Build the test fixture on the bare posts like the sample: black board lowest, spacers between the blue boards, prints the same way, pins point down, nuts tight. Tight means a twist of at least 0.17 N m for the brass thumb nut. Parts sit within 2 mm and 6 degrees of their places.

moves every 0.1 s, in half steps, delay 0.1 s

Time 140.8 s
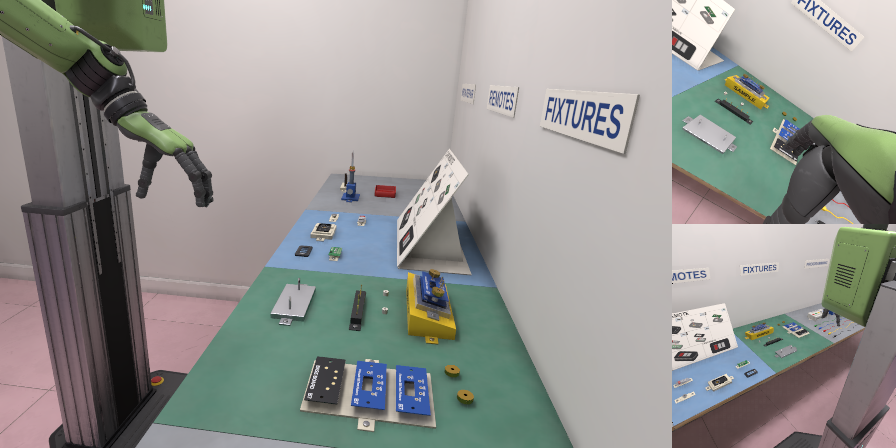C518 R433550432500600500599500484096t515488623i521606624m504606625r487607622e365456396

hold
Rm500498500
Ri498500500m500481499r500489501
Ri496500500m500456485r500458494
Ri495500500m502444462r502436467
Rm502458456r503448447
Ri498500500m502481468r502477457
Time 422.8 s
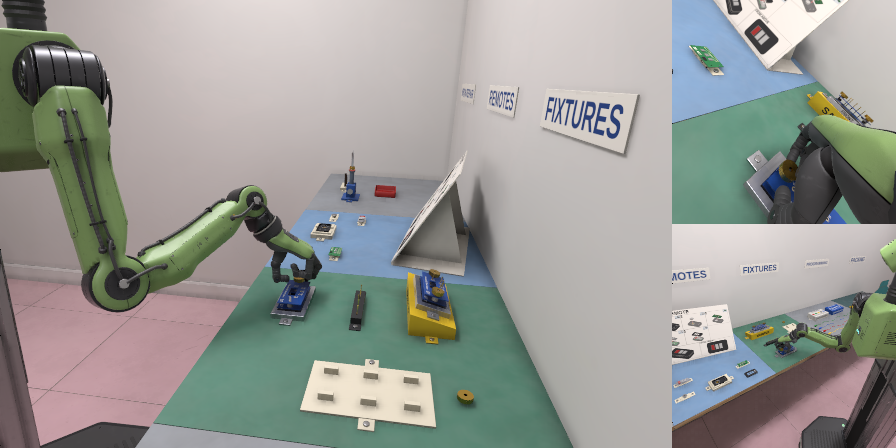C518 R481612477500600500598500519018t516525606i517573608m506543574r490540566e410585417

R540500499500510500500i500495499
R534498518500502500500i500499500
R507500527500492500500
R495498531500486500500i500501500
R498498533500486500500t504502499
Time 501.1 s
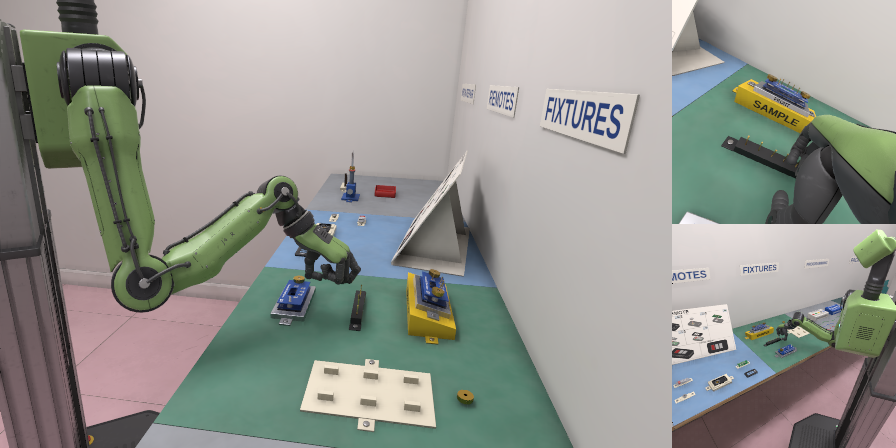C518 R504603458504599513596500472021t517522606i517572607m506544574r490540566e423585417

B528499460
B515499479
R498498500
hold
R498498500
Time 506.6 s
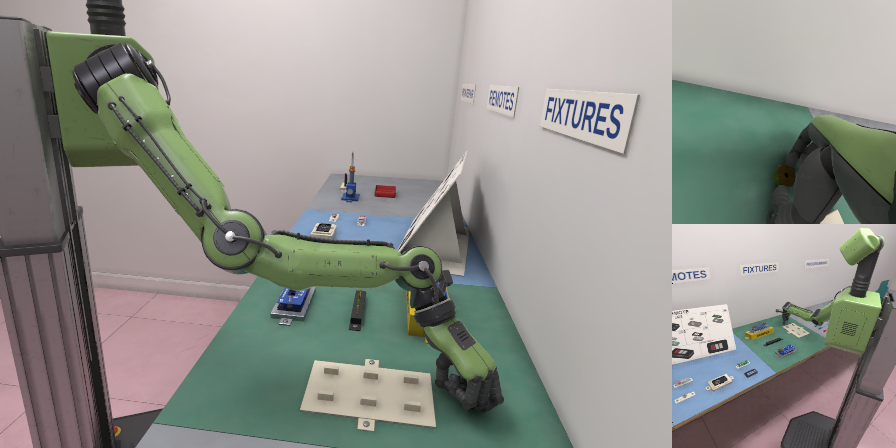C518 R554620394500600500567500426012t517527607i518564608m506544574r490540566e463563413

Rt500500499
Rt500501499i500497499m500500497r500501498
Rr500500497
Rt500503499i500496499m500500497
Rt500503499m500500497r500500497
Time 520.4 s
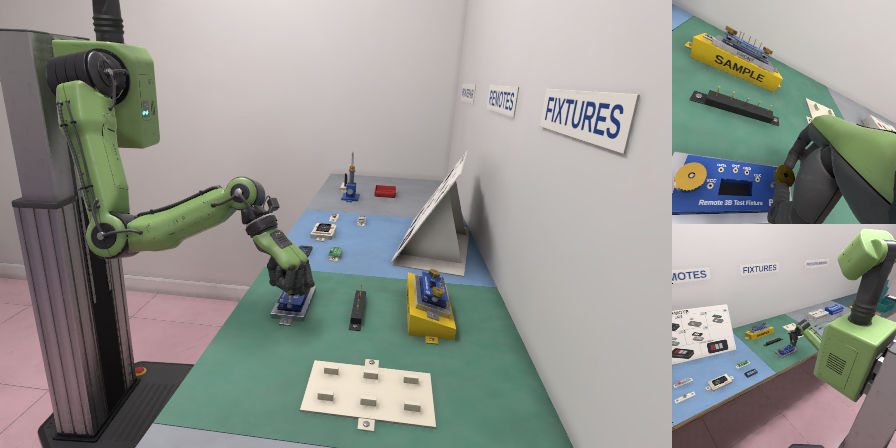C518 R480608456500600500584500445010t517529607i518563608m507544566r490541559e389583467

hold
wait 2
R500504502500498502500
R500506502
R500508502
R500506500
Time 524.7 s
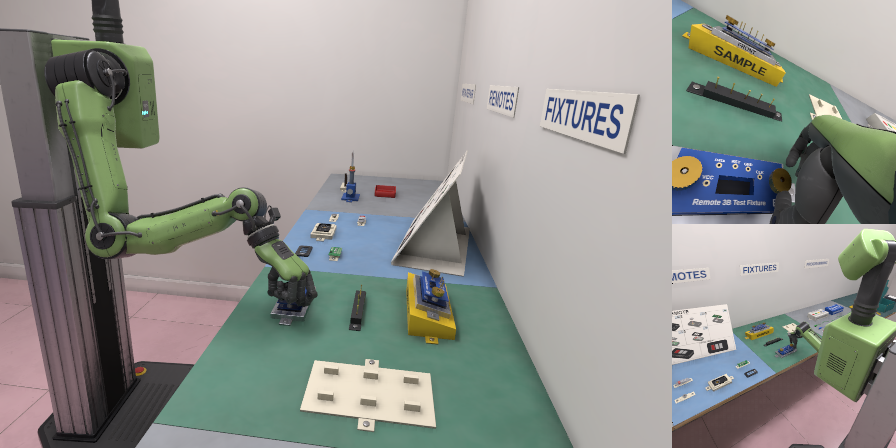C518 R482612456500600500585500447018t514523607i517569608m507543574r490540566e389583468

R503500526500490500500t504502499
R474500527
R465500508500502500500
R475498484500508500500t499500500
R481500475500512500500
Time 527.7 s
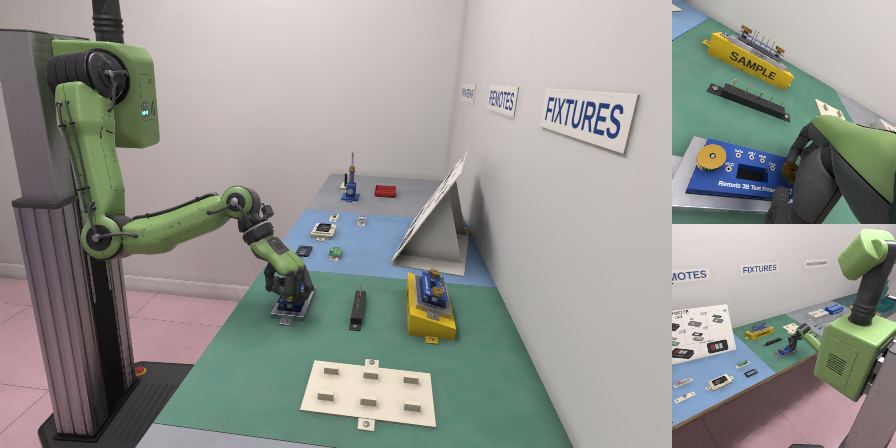C518 R478611458501600500585499448018t517525606i517573609m507543574r490540566e385584468

R501502471500512500500i500496498
R529500470500508500500i500496498
R535498492500498500500i500499499
R525500516500490500500
R519498527500488500500i500501501
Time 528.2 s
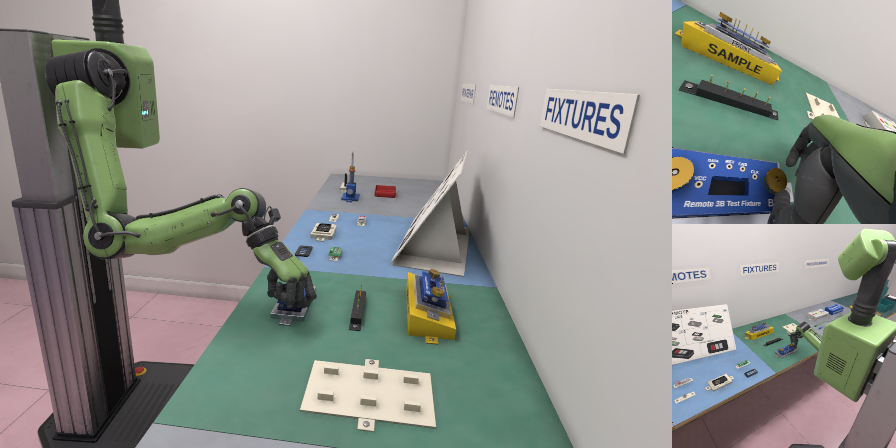C518 R481612454500600500584500446017t513523606i517569607m507543574r490540566e389583467

R521498527500488498500t505501500
R501500528500490500500
R474502527500492500500t503503499
R467502508500502500500t501501500
R475498484500508500500t499500500
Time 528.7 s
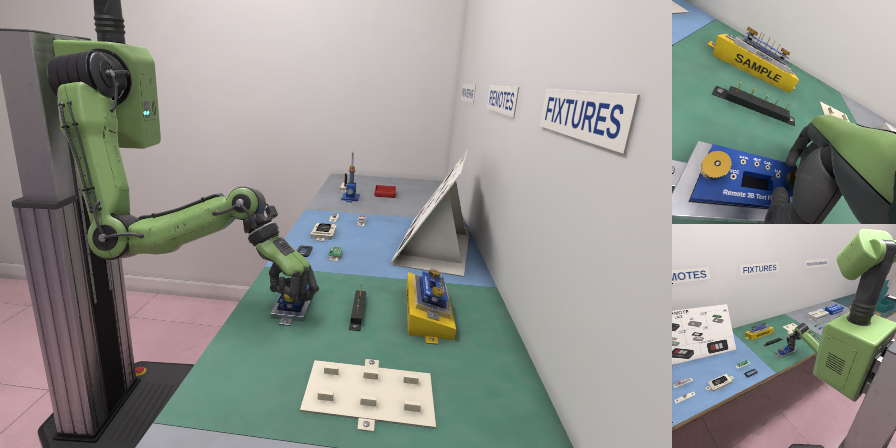C518 R479612460500600500587500451017t518525606i517570608m507543574r490540566e386585470

R481498475500512500500
R481502473500514502500
R501502469500512500500i500496499
R529500470500508500500i500496499
R535498494500498500500i500499500
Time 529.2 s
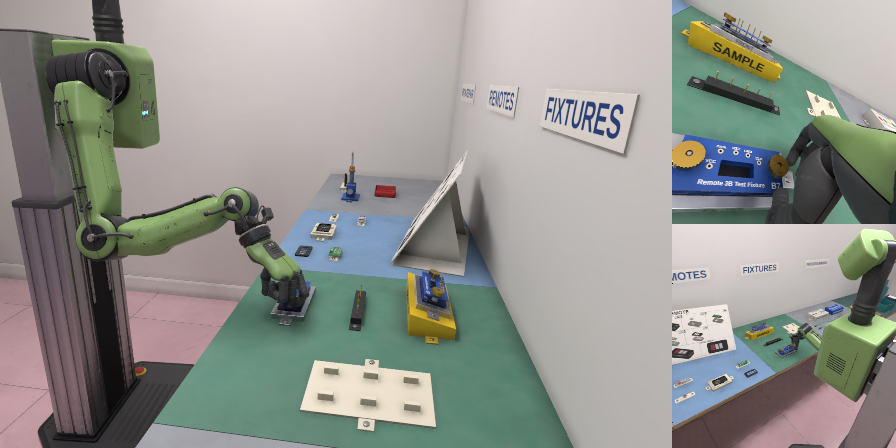C518 R479612453500600500582500443017t517524606i517569608m507543574r490540566e387583465

R525500518500490500500
R519498527500488498500
R525498524500490498500
R524500512500494500500t504502499
Rt503503499
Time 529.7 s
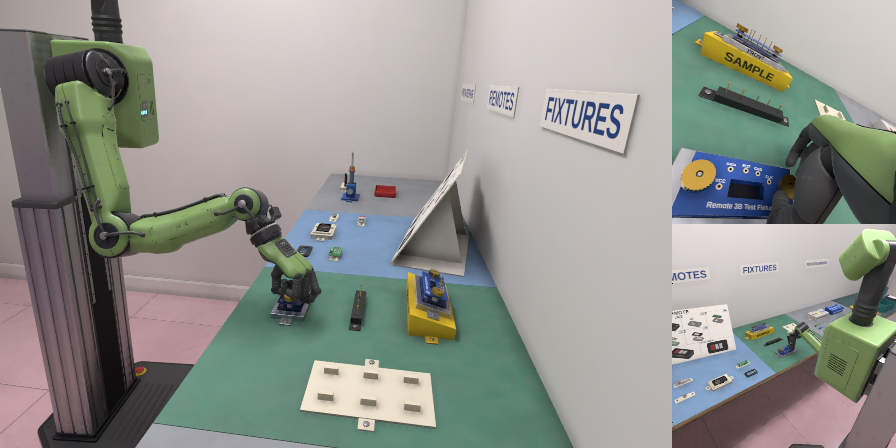C518 R484612458500600500586500450019t518522607i517569608m507543574r490540566e391583469

Rt501504498
hold
R496498503500498500500t498504498
R478500514500496500500
R459500523500496500500t497504499
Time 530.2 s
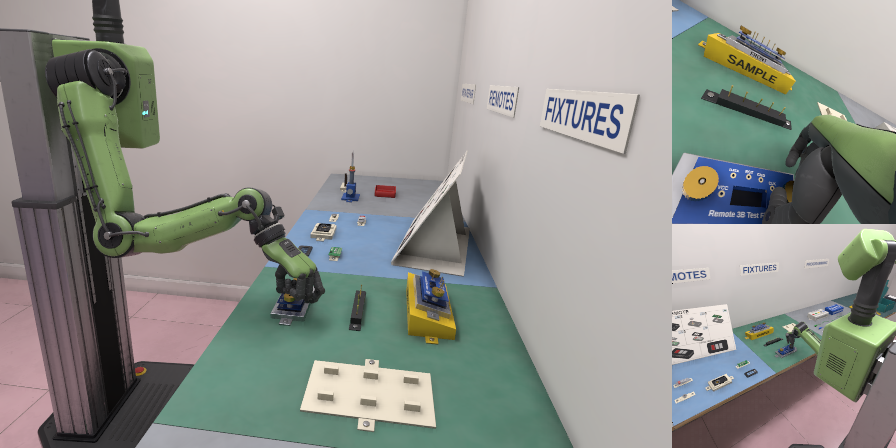C518 R483612459500600500587500451016t519525606i517569608m507543574r490540566e390583469

R461500509500500500500t498502500
R479498487500508500500t499499501
R483502475500512502500t500498501
R481502473500512502500i500497498
R501502471500510500500i500496498
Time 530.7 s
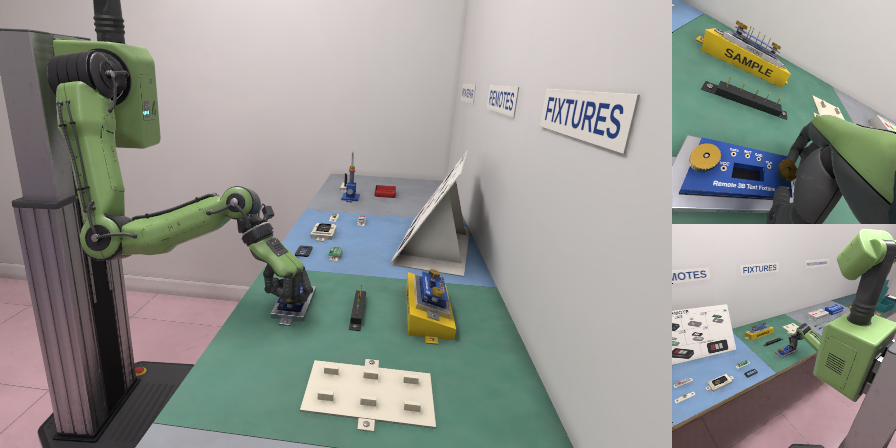C518 R478612457500600500585500447017t517525606i517572609m507543574r490540566e385584468

R530500472500508500500t500499500
R535498492500500500500i500499500
R523500514500492500500
R519498525500488498500i500501501
R523498524500488498500t504501500
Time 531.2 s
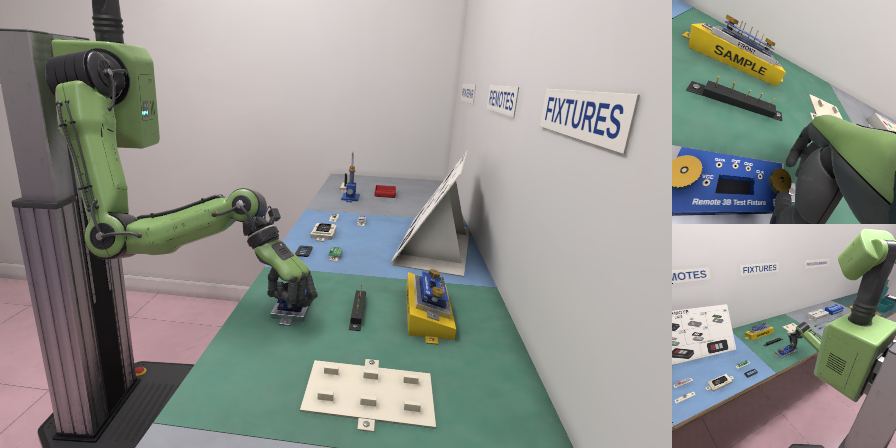C518 R482612456500600500585500447018t514523607i517569607m507543574r490540566e389583468

R501500528500490500500t504502499
R474502527500492500500t503503499
R465502508500500500500t501502499
R477498484500508500500t499500500
R481498475500512500500
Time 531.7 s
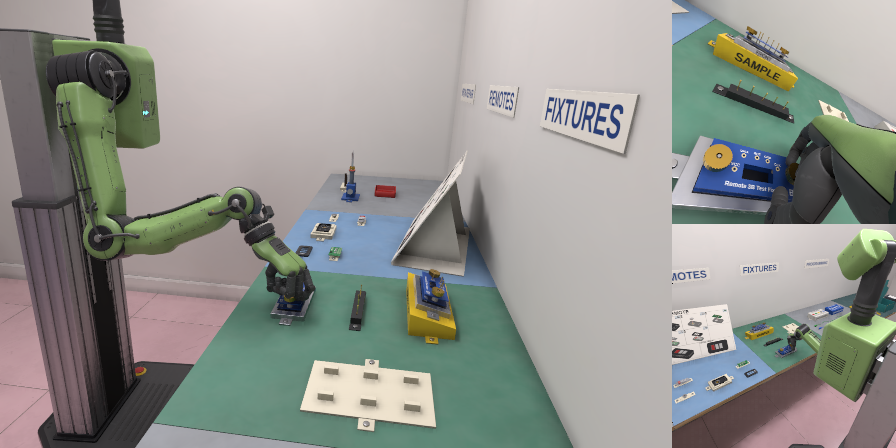C518 R479612460501600500587499451017t518525606i517571609m507543574r490540566e386585470

R481502475500514502500
R501502469500512502500i500496498
R529500470500508500500i500496498
R535498492500498500500i500499499
R523500516500490500500
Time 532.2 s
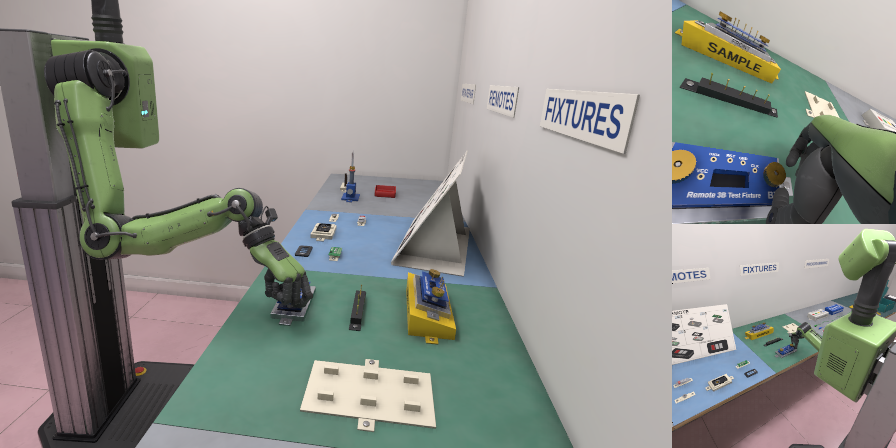C518 R481612453500600500583500444018t515523607i517569607m507543574r490540566e389582466

R519498527500488498500i500501501
R521498527500488498500t504502500
R501500528500490500500t505502499
R474502527t503503498
R465502506500502500500t501502499
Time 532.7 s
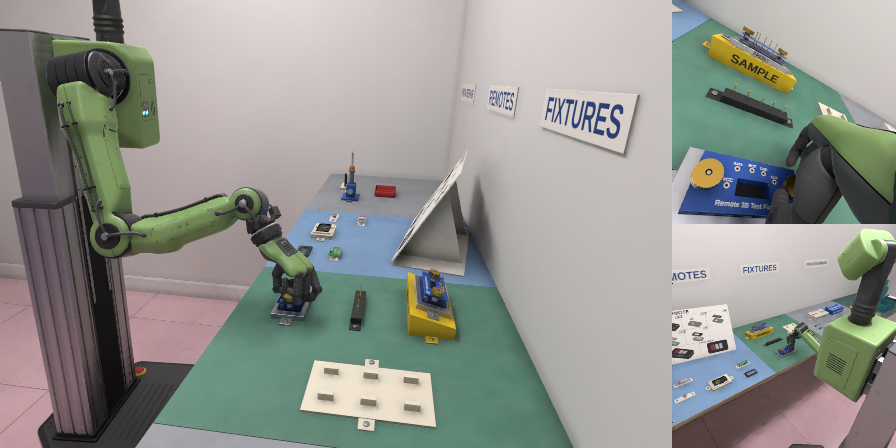C518 R481612460500600500587500451017t518524606i517570608m507543574r490540566e388584470

R477498484500508500500t499500500
R481498475500512500500
R481502475500512502500i500496499
R501502471500510500500i500496498
R529498470500508500500i500496498
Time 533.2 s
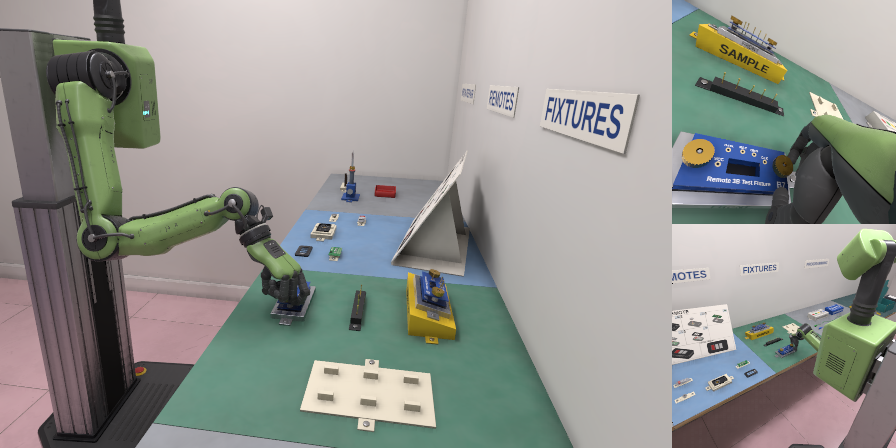C518 R477612455500600500583500444017t517524606i517570608m507543574r490540566e385584466

R537498491500500500500i500499499
R525500516500492500500i500500501
R519498527500488498500i500501501
R521498527500488498500
R501500528500490500500t504502499
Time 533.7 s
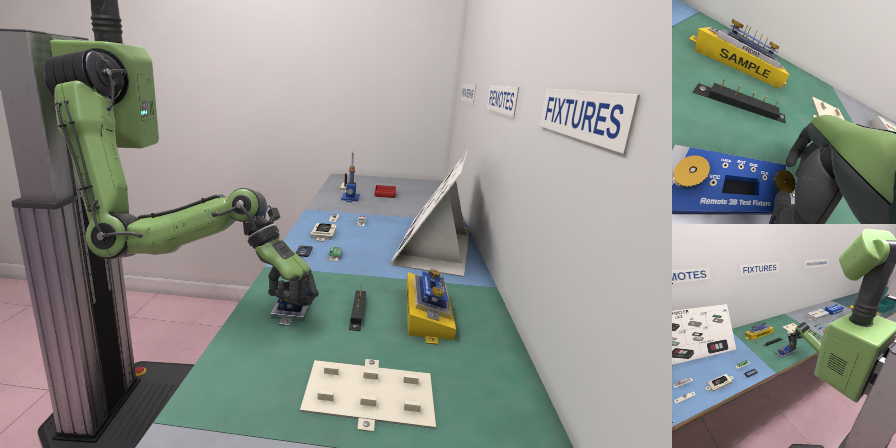C518 R483612457500600500586500449019t516522607i517569608m507543574r490540566e390583469

R474502527500492500500t503503499
R465502508500500500500t501502499
R475498484500508500500t499500500
R481498475500512502500
R481502473500514502500
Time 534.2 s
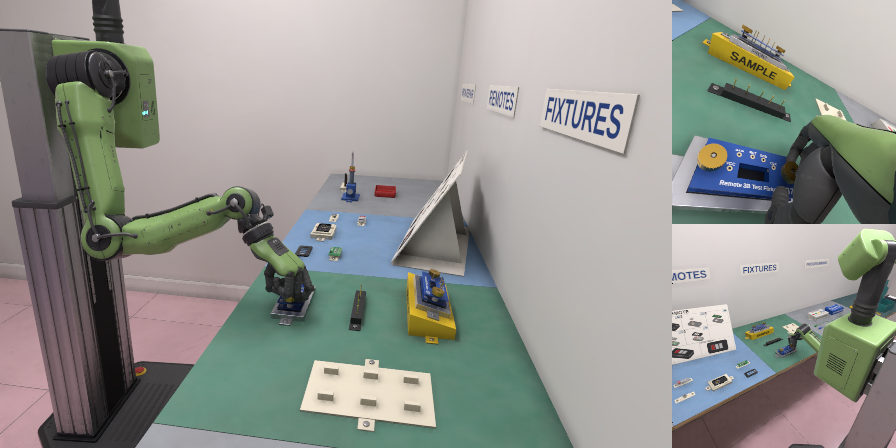C518 R478612458500600500585500448018t517525606i517573609m507543574r490540566e385584468

R503502469500512500500i500496498
R529500470i500496498
R535498494500498500500i500499500
R524500518500492500500
R519498527500488500500
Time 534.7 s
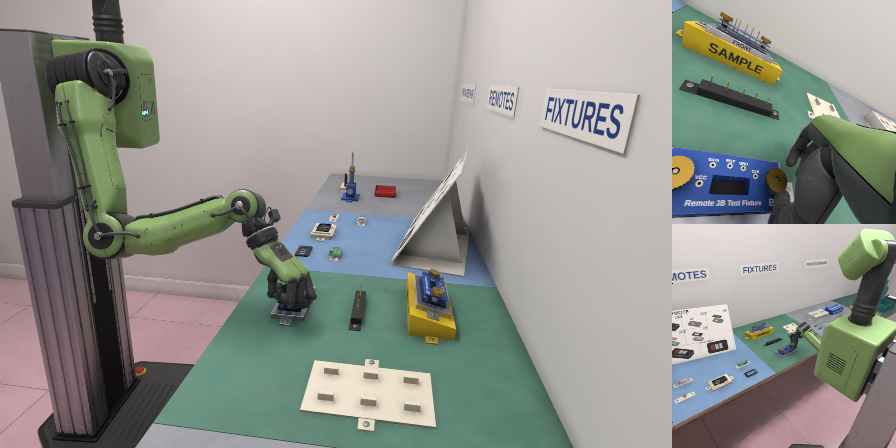C518 R481612454500600500584500445018t513523607i517569607m507543574r490540566e389583467

R521498525500488498500t505501500
R501500526500490500500t505502499
R474502527500492500500
R467500508500500500500t501502499
R475498486500508500500t499500500
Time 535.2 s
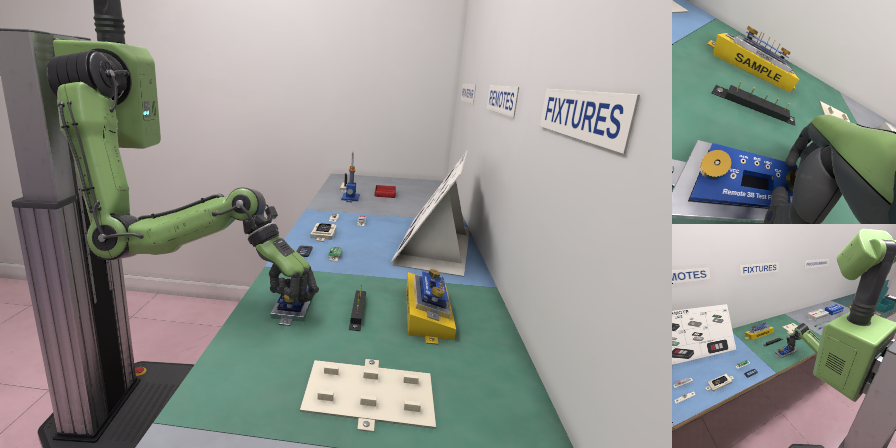C518 R479612460501600500587499452017t519525606i517570608m507543574r490540566e386585470

R481500475500512500500
R481504475500514502500
R501502469500512502500
R527498469500508500500i500496499
R533498480i500499499
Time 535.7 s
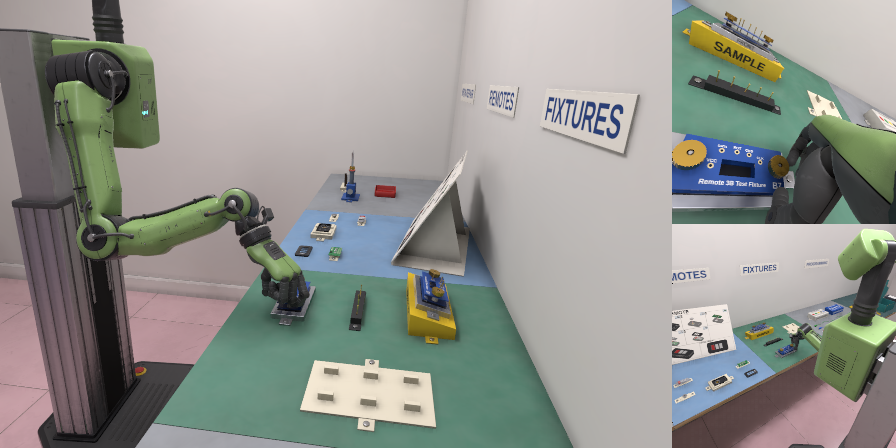C518 R479612453500600500582500443017t517524606i517569608m507543574r490540566e387583466

R517500491500502500500
Ri500501500
hold
R504498501
R506500513500494500500t501502499
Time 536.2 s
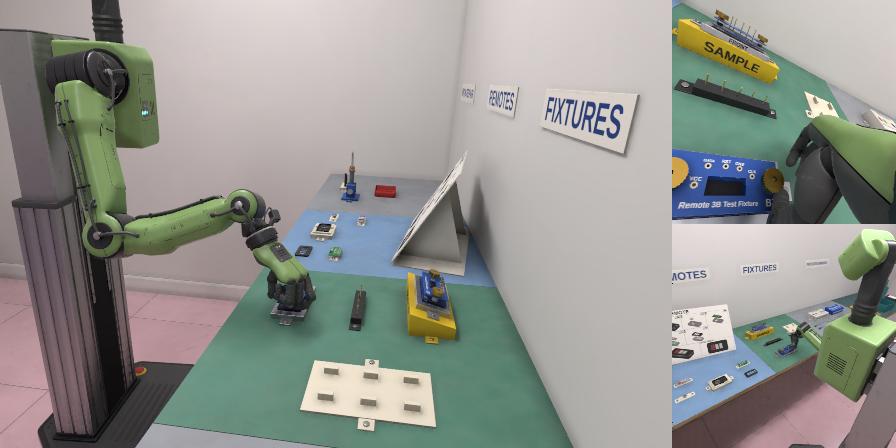C518 R481612452500600500582500443018t516523607i517569607m507543574r490540566e389582465

R510498525500490500500
R519498529500488500500t503502499
R523498528500488498500
R503498528500490498500t505503499
R474500527500492500500
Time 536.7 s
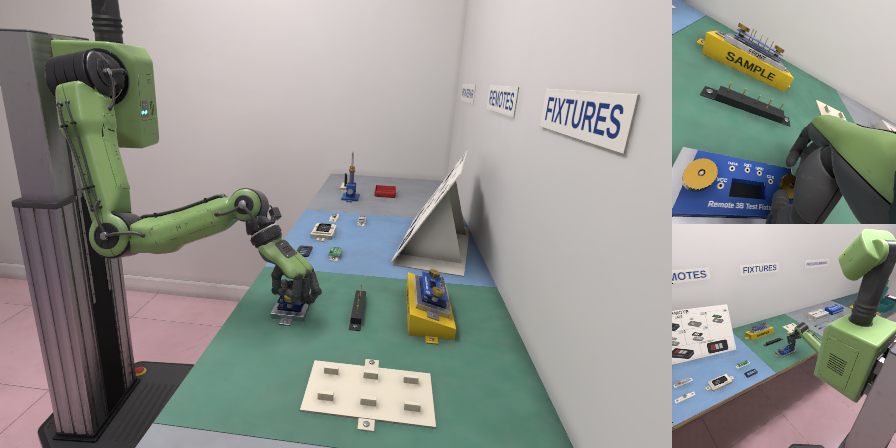C518 R483612459501600500587499451017t518524606i517569607m507543574r490540566e390584470

R465502506500500502500
R475498486500508500500t499499500
R481498475500514500500
R479502473500514502500t498499500
R501502469500512502500i500496499
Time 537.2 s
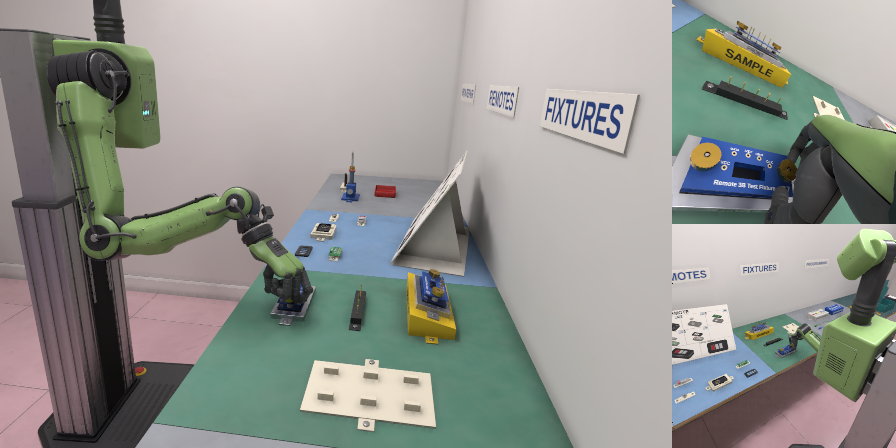C518 R477612456500600500584500446018t518524606i517572608m507543574r490540566e384584466

R530500472i500496499
R537498491500498498500i500499500
R525500516500492500500
R519498527500488498500t502501500
R523498526500488498500i500501500
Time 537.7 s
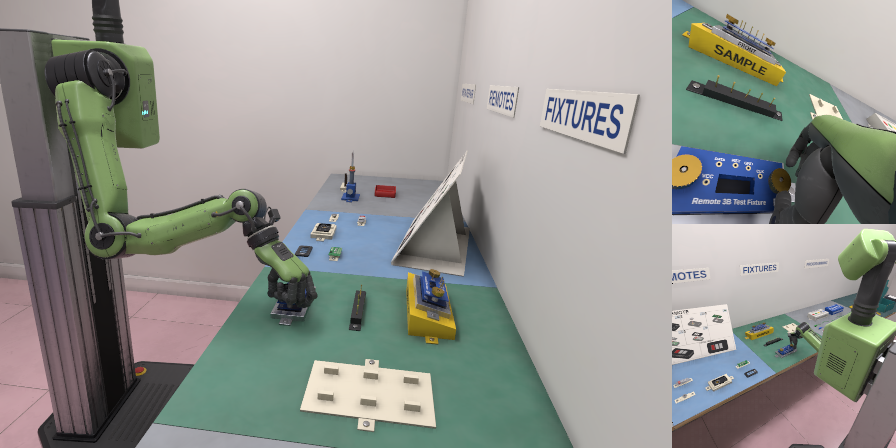C518 R482612456500600500585500447018t514523607i517569607m507543574r490540566e389583468

R501498528500490500500t504502499
R475500529500492500500t503503499
R465502508500500500500
R477498484500508500500t499500500
R481500473500514502500
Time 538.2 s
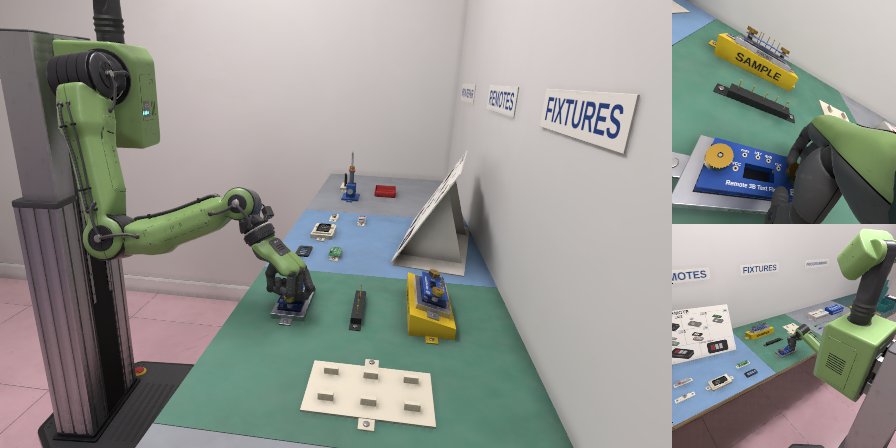C518 R479612459501600500587499450018t518525606i517572608m507543574r490540566e386584469

R479502473500514502500i499497499
R501502471500512500500i500496499
R529498470i500496499
R537498491500498500500i500499500
R525500516500492500500
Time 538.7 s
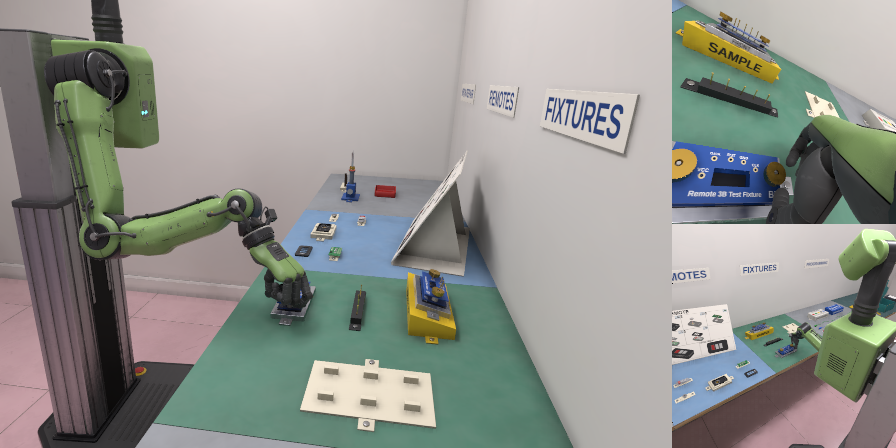C518 R481612453500600500583500444018t515523607i517569607m507543574r490540566e388583466

R519500527500488500500
R521498527500488498500t504502499
R502498532500490498500t505502499
R477498528500492500500t506503498
R467502506500502502500t502502499
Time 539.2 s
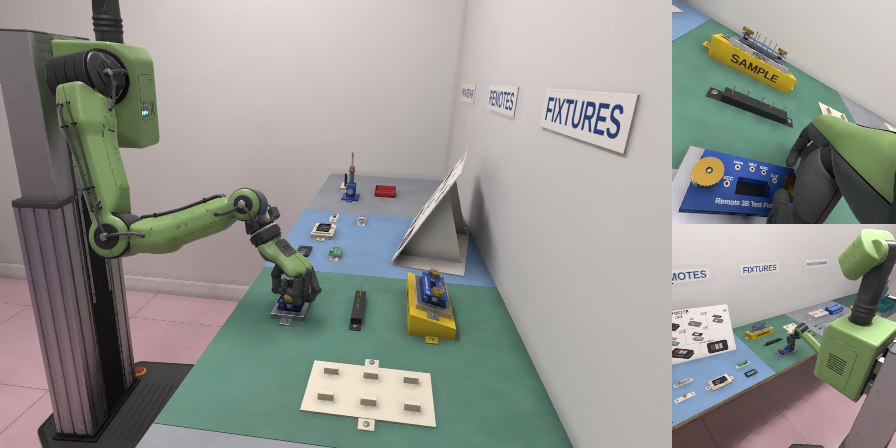C518 R481612460500600500588500452017t518524606i517569608m507543574r490540566e387584470

R477500484500508500500t499500500
R481500475500512500500
R479502473500512502500
R501502471500512500500
R529500470500508500500i500497499
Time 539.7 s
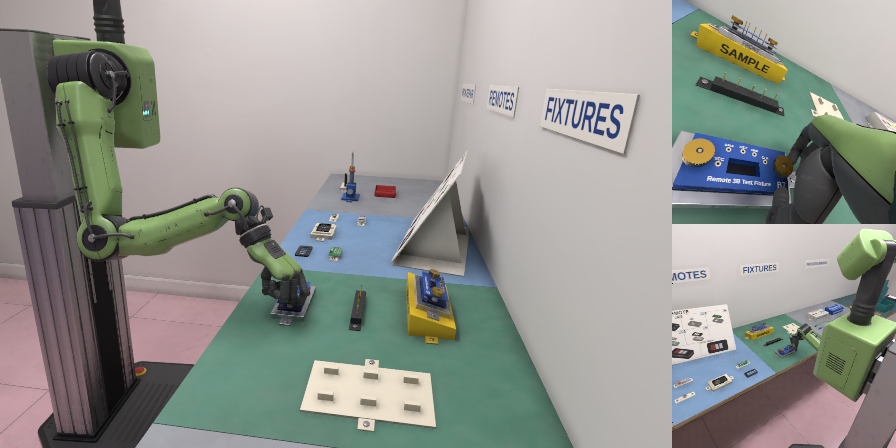C518 R477612455500600500583500444017t517525606i517570608m507543574r490540566e385584466

R535498492500500500500i500499500
R523500516500492500500
R519498527500488498500
R523496526500488498500t504501500i500501500
R504498532500490500500
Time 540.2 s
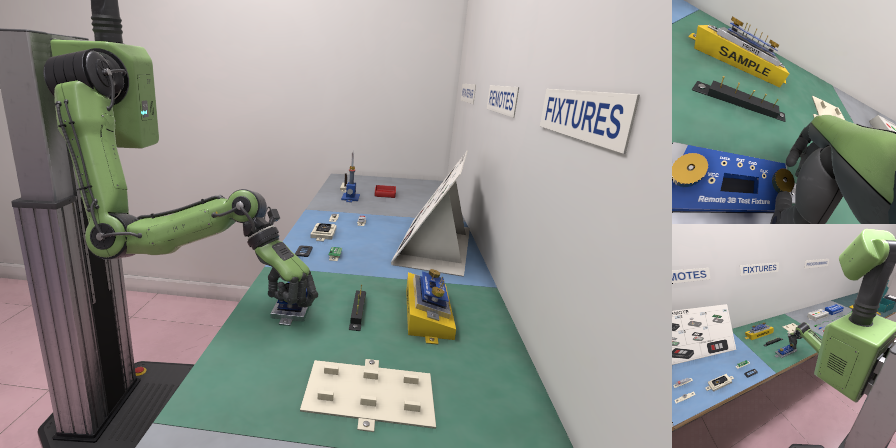C518 R482612456500600500585500448019t513523607i517570608m507543574r490540566e389583468

R479498532500492500500t506503499
R469502509500500500500
R475498482500508500500t500501500
R479498473500512500500t499500500
R479502473500514502500t499499500i500497499
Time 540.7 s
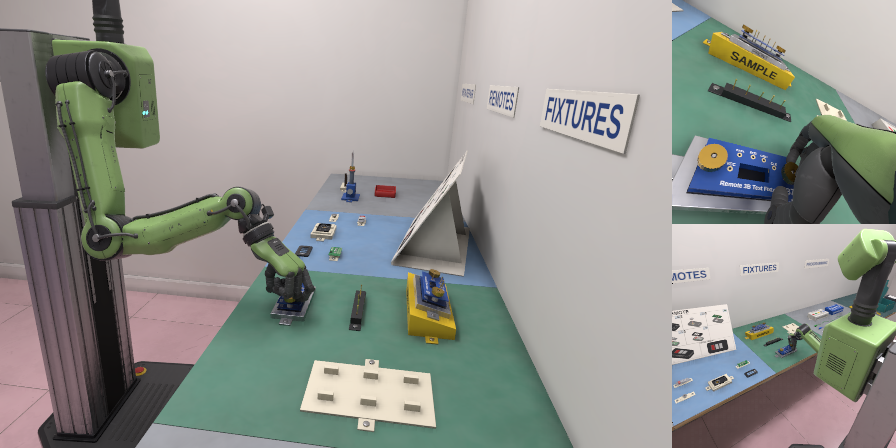C518 R478612458501600500585499448018t518525607i517573608m507543574r490540566e385584468

R503502471500512502500t499499500i500496499
R529500470500508500500i500496499
R535498492500498500500i500499500
R523500516500490500500
R519498527500488498500
